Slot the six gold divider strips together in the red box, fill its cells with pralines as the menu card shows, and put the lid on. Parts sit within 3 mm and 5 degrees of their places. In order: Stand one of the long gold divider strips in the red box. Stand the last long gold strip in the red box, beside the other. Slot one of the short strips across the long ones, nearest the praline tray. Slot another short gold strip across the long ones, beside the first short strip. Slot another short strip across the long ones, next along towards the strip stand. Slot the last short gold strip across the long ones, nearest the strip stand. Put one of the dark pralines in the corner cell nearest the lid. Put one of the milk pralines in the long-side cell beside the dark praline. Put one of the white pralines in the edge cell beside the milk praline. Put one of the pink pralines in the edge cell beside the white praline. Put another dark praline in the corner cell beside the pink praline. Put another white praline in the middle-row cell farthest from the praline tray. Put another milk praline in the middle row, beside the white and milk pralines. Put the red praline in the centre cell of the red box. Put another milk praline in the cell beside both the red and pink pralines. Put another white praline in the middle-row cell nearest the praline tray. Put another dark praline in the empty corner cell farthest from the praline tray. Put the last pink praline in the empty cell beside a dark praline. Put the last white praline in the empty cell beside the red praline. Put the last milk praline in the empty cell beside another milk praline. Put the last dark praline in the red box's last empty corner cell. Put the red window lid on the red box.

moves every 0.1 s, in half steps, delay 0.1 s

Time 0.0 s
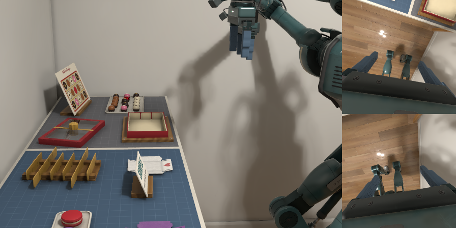C517 R567559613500600499488501599110e602517679 L548545537499600501488499599110e603502487

hold
B503501496
B510504486
B521509473
B532513460
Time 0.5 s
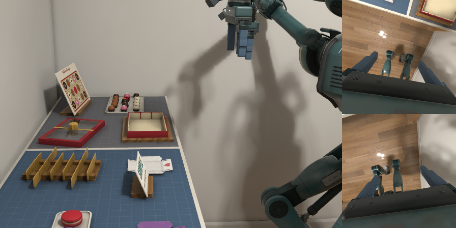C517 R566559614500600499491501600110e602517679 L544545539499600501491499600110e600502487

B541516449
B548518440
B553519433
B556520428
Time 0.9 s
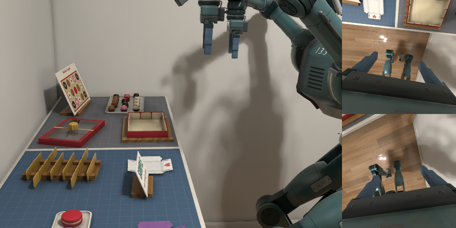C517 R557559620500600499507501600110e603517678 L523545549500600501507499600110e572502489

B558521426
B558521427
B555520431
B550518436
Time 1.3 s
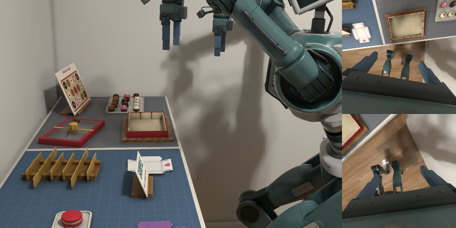C517 R546559631500600499529501596110e604517677 L497545569500600501529499596110e532502499

B543516444
B535513454
B526510467
B515506480
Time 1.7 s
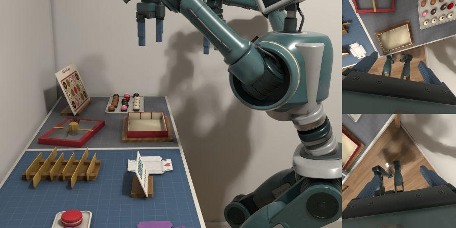C517 R540559640500600499544501590110e605517677 L482545588500600501544499590110e503502514

B506502492
hold
hold
hold
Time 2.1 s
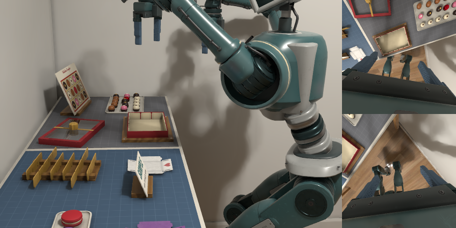C517 R540559642500600499546501589110e605517677 L480545591500600501546499589110e497502518

hold
hold
L491514477500490500460
L480530452500478500460
L471540433500466500460
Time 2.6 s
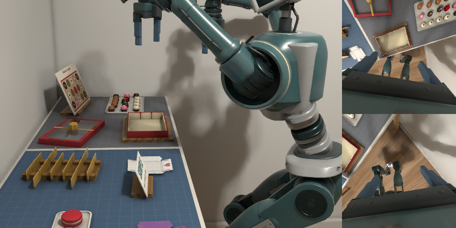C517 R540559642500600499546501589110e605517677 L480546589500600501544499590106e497503516

L468546424500458500460e490510427
L467548420500454500460e496510424
L467550418500452500460e496514426
L465550418500450500460e497520430
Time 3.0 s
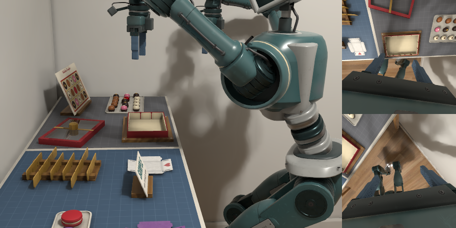C517 R539559642500600499546501589110e605517677 L473556572500600501515499599070e495505500

L465550418500448500460e495532430
L465550418498446500464e491542431
L465550418498446500500e491550431
L465550418500446500500e495554432
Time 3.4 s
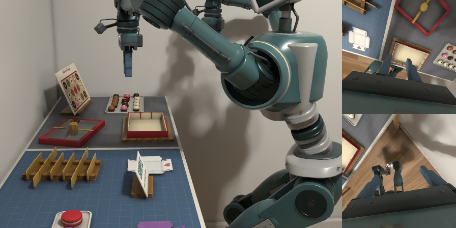C517 R539559642500600499546501589110e605517677 L466567554500600501476499597034e494512484

L465552418500444500500e497562434
L467550418498444500500e504556439
L467550418498444500500e508556442
L467550420500446500500e511556448
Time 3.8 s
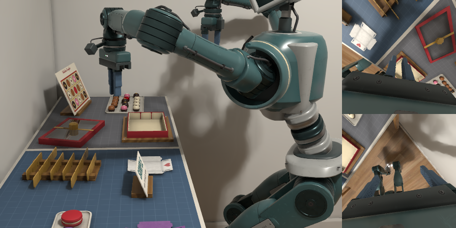C517 R539559642500600499546501589110e605517677 L458579536500600500438499578016e493524469

L465552418500446500500
L465550418500448500500e516554455
L465550420500450500500
L465550420500452500500
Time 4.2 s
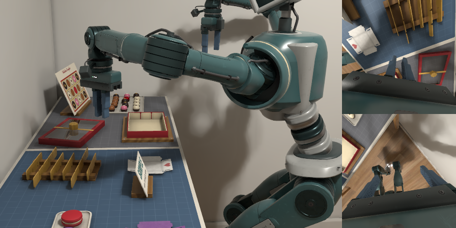C517 R539559642500600499546501589110e605517677 L451590518500600500412500547016e497537458

L467550420498454500500
L470546427498460500500
L474538439500468500500
L480532452500476500500
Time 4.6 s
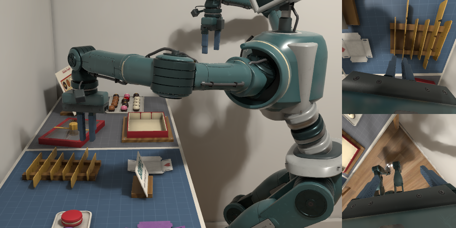C517 R539559642500600499546501589110e605517677 L444601500500600500401500514016e501544452

L485524466500482500500
L492512483
L497504494
L500500500
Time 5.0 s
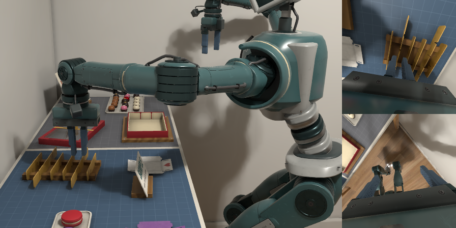C517 R539559642500600499546501589110e605517677 L441606492501600500400501500016e502547450

hold
hold
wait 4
L502518500500498500500
L502534500
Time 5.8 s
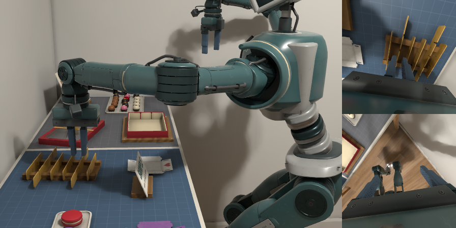C517 R539559642500600499546501589110e605517677 L441606492500600500400500500016e502547450

L502538500
L502530500
L502518500
hold
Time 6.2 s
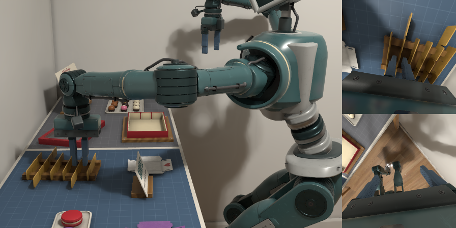C517 R539559642500600499546501589110e605517677 L441614492500600500400500499016e502548450

hold
L500498500500500500484
hold
hold
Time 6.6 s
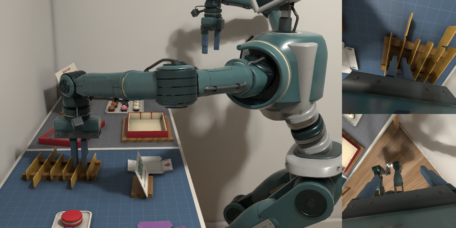C517 R539559642500600499546501589110e605517677 L441614492500600500400500499007e502548450

hold
hold
hold
L500472500
L503444506
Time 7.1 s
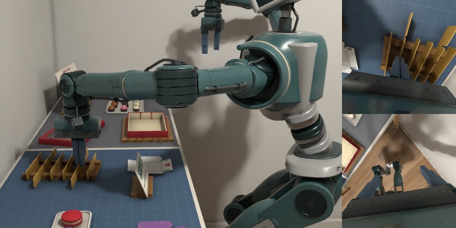C517 R539559642500600499546501589110e605517677 L441614492500600500400500499001e502548450

L515442538
L530458571500498500500
L536472590498498500500
L539484594498498500500
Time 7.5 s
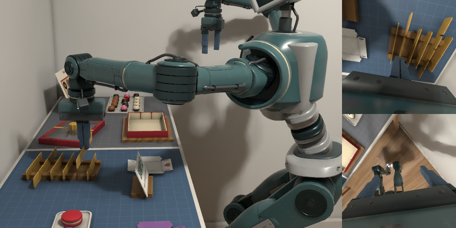C517 R539559642500600499546501589110e605517677 L444603500500600500400500499001e501546451

L539494596500498500500
L539498598500496500500
L539500598
L537498596502498500500
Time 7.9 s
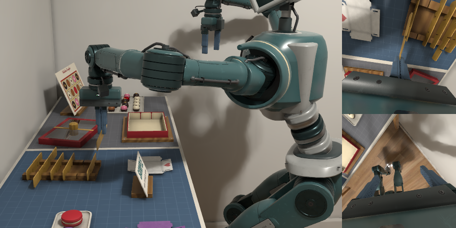C517 R539559642500600499546501589110e605517677 L453601522500600499400500497001e494541460

L539500594502498500500e469474559
L539500596500498500500e469472569
L537500598500496500500e470476577
L539500598e472482580
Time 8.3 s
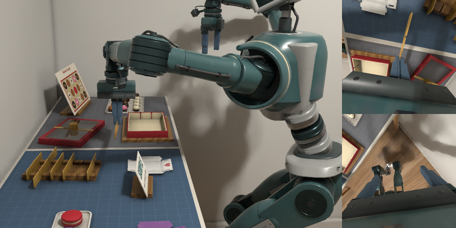C517 R539559642500600499546501589110e605517677 L461600543500600499400500495001e487536473

L539500596500498502500e477484582
L537502594500498502500e481488583
L534504586502498500500e487490580
L530506575
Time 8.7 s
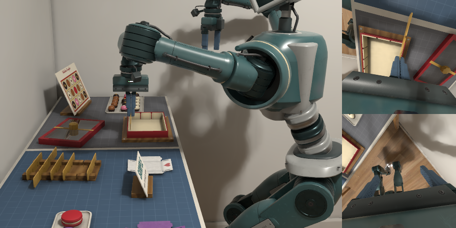C517 R539559642500600499546501589110e605517677 L469601564499600499400499493001e481532492

L524508557500498500500
L518510542
L507506521
L501502506
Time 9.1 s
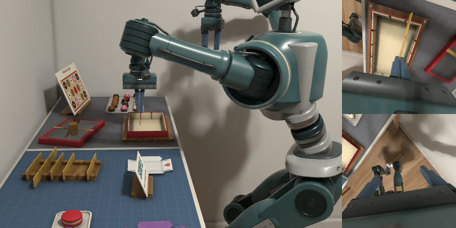C517 R539559642500600499546501589110e605516677 L475603578500600499400500491001e480532505

L500500500
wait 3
L500500498
hold
L498500498
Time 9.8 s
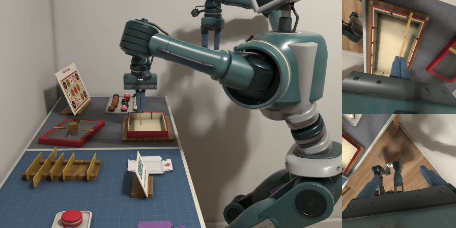C517 R539559642500600499546501589110e605517677 L475603579500600500400500492001e480532505

hold
hold
hold
L502506502502500500500
L502514502
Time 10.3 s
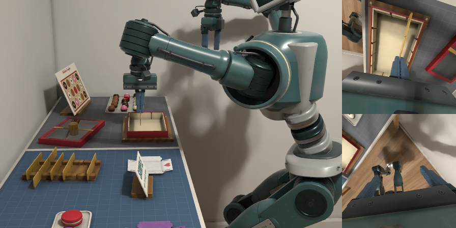C517 R539559642500600499546501589110e605517677 L475603578500600500400500492001e480532505

L502516502
L502516502
L502514502
L500512502
